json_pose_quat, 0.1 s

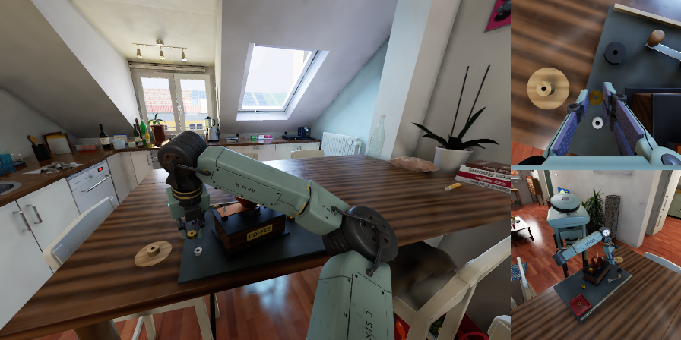R 585 278 46, 25 23 -94, 69 -72 0, 23. Base. Head 13 19. Camera 247 21 353, 92 21 -32, 22 -97 0
{"arm": {"position": [0.585, 0.278, 0.046], "rotation": [0.061, -0.915, -0.366, -0.160], "gripper": 0.023}, "base": [0.000, 0.000, 0.000], "head": [0.226, 0.331]}

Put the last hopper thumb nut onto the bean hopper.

{"arm": {"position": [0.585, 0.278, 0.089], "rotation": [0.061, -0.915, -0.367, -0.160], "gripper": 0.013}}
